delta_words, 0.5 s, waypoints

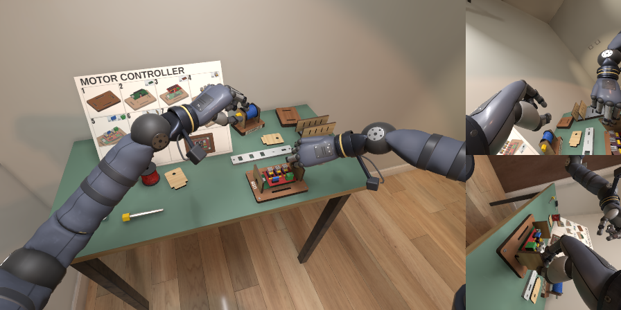R 188 487 453, -22 77 60, -95 -4 -30, 1, tips 15 38 124, 24 53 126, 6 54 125, -10 43 56, -22 42 51. L 22 317 452, 58 65 50, -49 76 -42, 5, tips 15 -32 124, 15 -62 126, 6 -44 74, -10 -40 66, -21 -39 60. Base. Head -14 46. Camera 558, 0 71 70, 100 0 0

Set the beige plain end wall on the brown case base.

R right 1 down 7 tipnear 1 cw 1 tipleft 1 close 1t502517494i497490496m499493496r500500500l501499501 L right 0 open 1t500500500i500500500m500501500r500500500l500500500
